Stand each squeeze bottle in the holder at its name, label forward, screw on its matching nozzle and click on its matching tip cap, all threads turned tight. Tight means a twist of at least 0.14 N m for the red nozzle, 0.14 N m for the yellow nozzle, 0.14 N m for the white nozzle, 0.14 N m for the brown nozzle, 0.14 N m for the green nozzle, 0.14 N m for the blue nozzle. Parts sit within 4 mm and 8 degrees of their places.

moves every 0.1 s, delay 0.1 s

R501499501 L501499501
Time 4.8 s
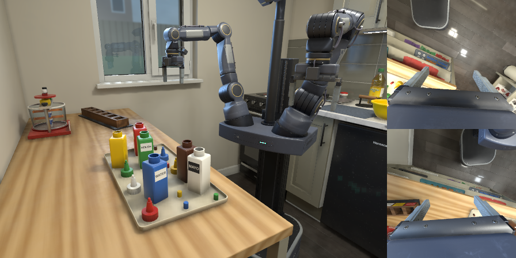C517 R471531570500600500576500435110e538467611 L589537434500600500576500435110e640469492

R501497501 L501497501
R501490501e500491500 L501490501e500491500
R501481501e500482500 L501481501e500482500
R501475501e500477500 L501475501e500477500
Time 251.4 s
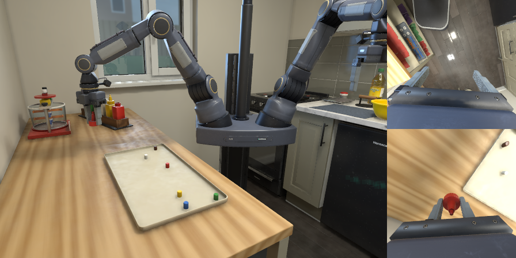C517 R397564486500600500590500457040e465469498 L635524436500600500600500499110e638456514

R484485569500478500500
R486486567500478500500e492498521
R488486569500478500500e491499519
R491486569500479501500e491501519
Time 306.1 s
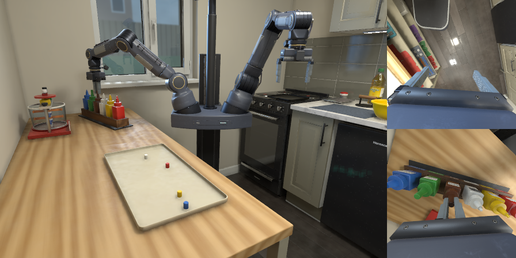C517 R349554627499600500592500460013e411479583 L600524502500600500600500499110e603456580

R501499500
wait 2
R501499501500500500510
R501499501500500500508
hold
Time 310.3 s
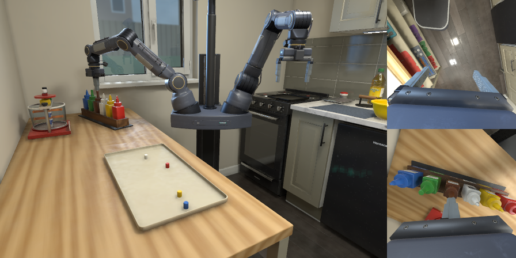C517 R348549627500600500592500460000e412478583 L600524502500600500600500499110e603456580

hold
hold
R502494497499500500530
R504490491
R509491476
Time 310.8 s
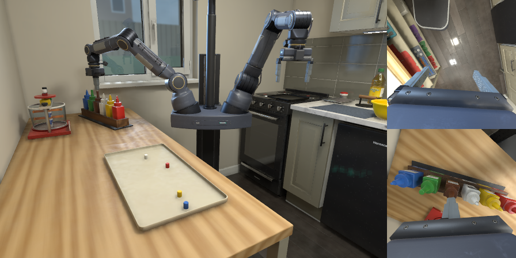C517 R349548626500600500592500460000e413477584 L600524502500600500600500499110e603456580

R515497460
R519504446
R522510440
R524513437
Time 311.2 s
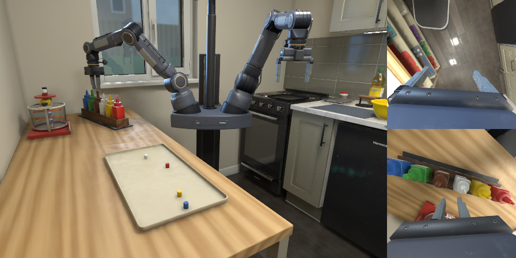C517 R352546614500600500592500460028e422470579 L600524502500600500600500499110e603456580

R525513437e528484490
R527513436e526487491
R528512438e522490492
R530513438
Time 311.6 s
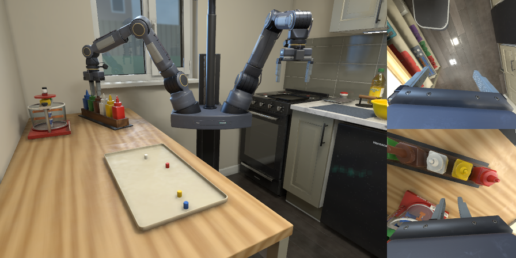C517 R362552585500600500592500460030e434463575 L600524502500600500600500499110e603456580

R531513439
R533513440
R534513442
R536513443e517501480
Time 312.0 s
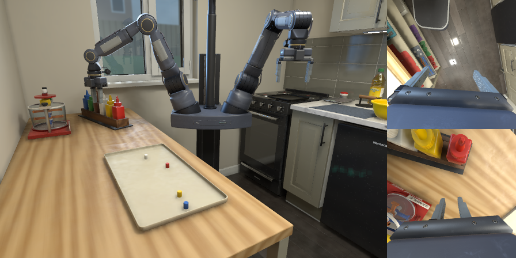C517 R374558559500600500592500460030e442460571 L600524502500600500600500499110e603456580

R538513444e519503476
R540513444e520504475
R541513447e520506475
R543513447
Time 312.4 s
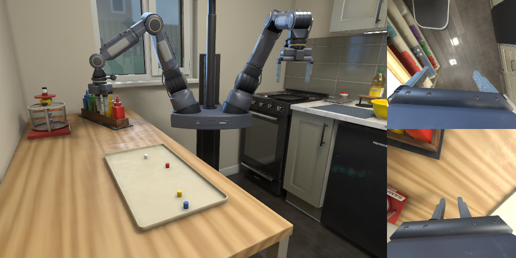C517 R387563538500600500592500460030e449461562 L600524502500600500600500499110e603456580

R544513448
R544513449
R547513449
R549513451
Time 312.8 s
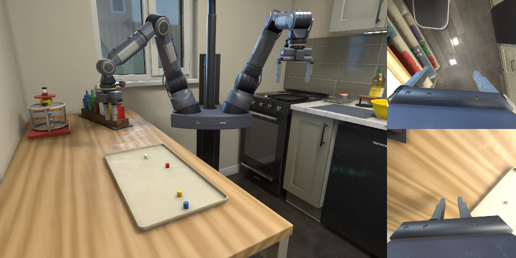C517 R406569513500600500592500460030e458465551 L600524502500600500600500499110e603456580

R549513454e529516475
R550513455e530518475
R550512457e529519477
R548512459
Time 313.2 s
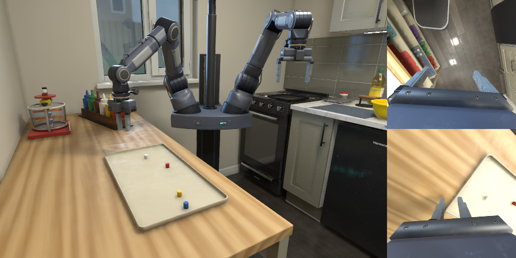C517 R424574495500600500592500460030e469471541 L600524502500600500600500499110e603456580

R546512462
R536512470
R529512477
R517511486
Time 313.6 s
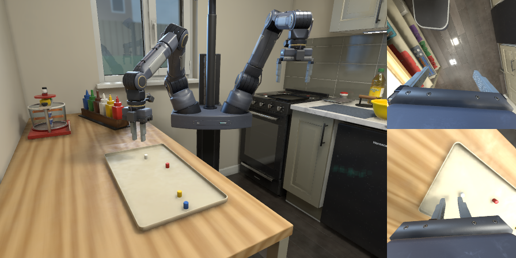C517 R443579478500600500592500460030e479478533 L600524502500600500600500499110e603456580

R509508493
hold
R501501500
hold
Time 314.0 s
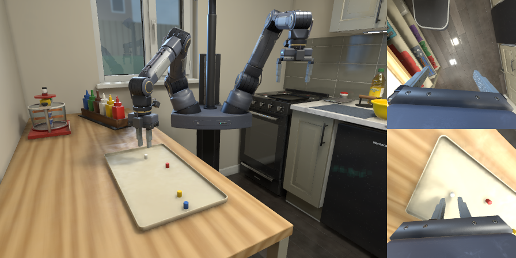C517 R449584473500600500592500460030e481482530 L600524502500600500600500499110e603456580

hold
hold
R499499501
R498499502
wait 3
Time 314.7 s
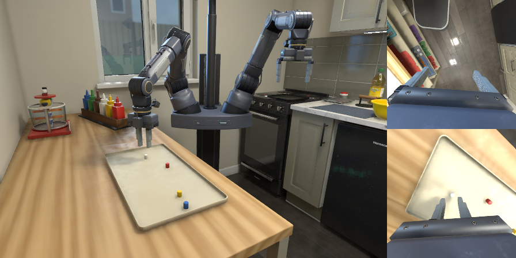C517 R449584473500600499592500460030e481482530 L600524502500600500600500499110e603456580

R500506500
R501513500
R502522500
R502526500
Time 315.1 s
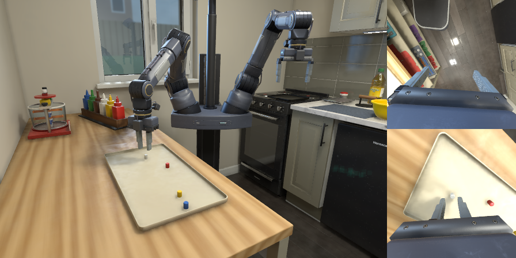C517 R449586472500600500592500460030e481483529 L601524502500600500600500499110e603456580

R501522500
R500514501
R500506501
hold
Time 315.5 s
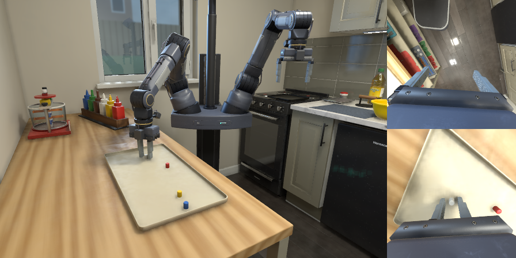C517 R450595472500600500592500460030e481488526 L600524502500600500600500499110e603456580

hold
R499499501
R499499501500500500470
hold
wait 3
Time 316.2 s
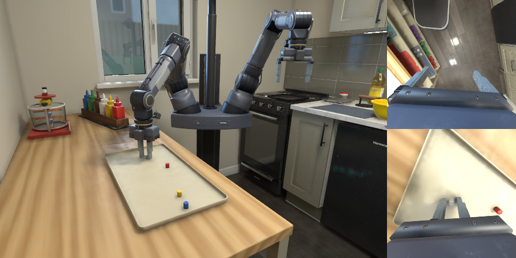C517 R450596472500600500592500460019e480488526 L600524502500600500600500499110e603456580

hold
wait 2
R499493502e503499501
R496485505
R485476513
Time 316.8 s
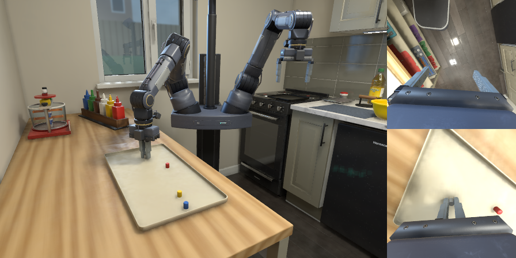C517 R449595472500600500592500460013e481488526 L600524502500600500600500499110e603456580

R473473523
R460474534
R453478541
R448480545e473479520
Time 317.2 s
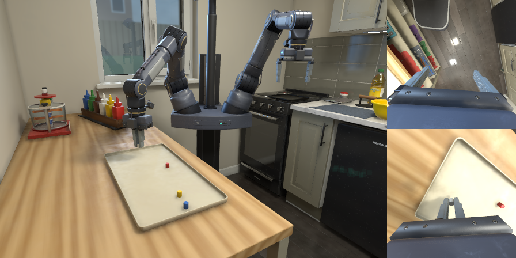C517 R442586479500600499592500460013e476479533 L601524502500600500600500499110e603456580

R450482546
R451482548
R453481549
R455481550
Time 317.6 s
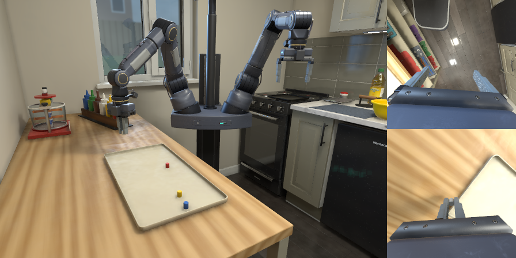C517 R419577500500600499592499460013e464470542 L600524502500600500600500499110e603456580

R456481552
R458481553e480487526
R459481556
R462481556
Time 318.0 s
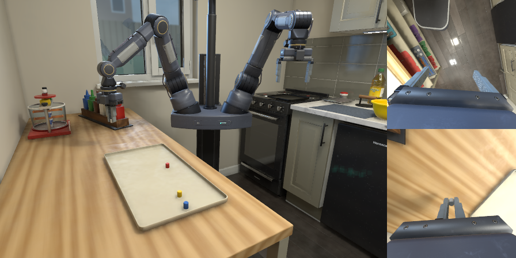C517 R402569521500600499592499460013e454463555 L600524502500600500600500499110e603456580

R464481557
R465480560
R467481559
R469481561e489496525
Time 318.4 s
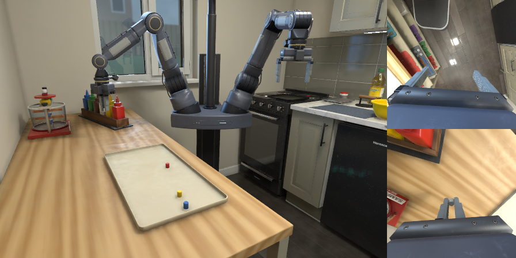C517 R387562545500600499592499460013e447459568 L600524502500600500600500499110e603456580

R470481561
R472481561
R473481564
R476482564
